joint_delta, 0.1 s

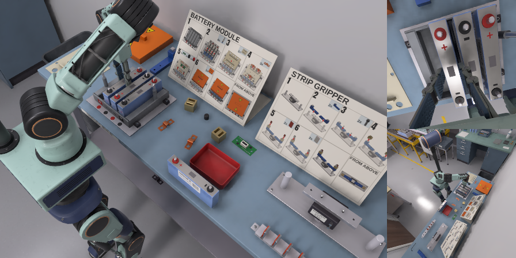R joints -157 -52 -116 119 -63 54 77, 405 182 957, 0 -2 -100, 0 -100 2, 33. Torso joints 449. Base. Camera -124 -682 1914, 44 41 -80, 68 -74 0

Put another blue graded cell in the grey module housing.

R497499497501497498503515 B500500500
